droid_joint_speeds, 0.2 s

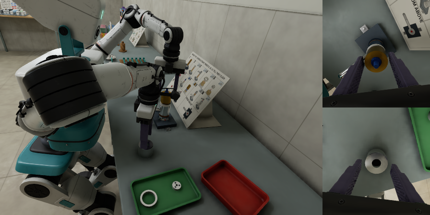R joints 139 39 -122 123 124 -74 81, 342 -156 77, 0 0 -100, -20 -98 0, 66. L joints 138 16 -118 90 136 -82 137, 428 60 152, 0 0 -100, 98 -20 0, 57. Torso joints 216. Base. Camera 329 -649 530, 10 84 -53, 99 -6 9

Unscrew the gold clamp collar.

[0.00, 0.00, 0.00, 0.00, 0.00, 0.00, 0.00, 0.48, -0.32, 0.13, 0.43, 0.00, -0.36, -0.26, -1.99, 0.55, 0.000, 0.000, 0.000, 0.00]
